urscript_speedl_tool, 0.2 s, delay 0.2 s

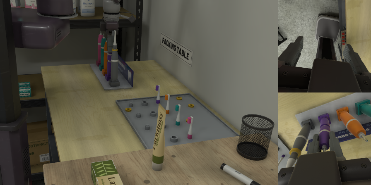R -103 395 1405, 0 100 0, -18 0 98, 23. L -539 223 1413, 0 100 0, 100 0 -5, 94. Base. Camera 549, 2 39 92, 100 -5 0

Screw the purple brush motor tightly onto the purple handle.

speedl(in_tool([0.000, 0.000, 0.000, 0.00, 0.00, 0.00]), a=5) # right
rq_move(255) # right
speedl(in_tool([-0.002, -0.001, 0.000, 0.00, 0.00, 0.00]), a=5) # left
rq_move(0) # left
set_base([0.000, 0.000, 0.00])
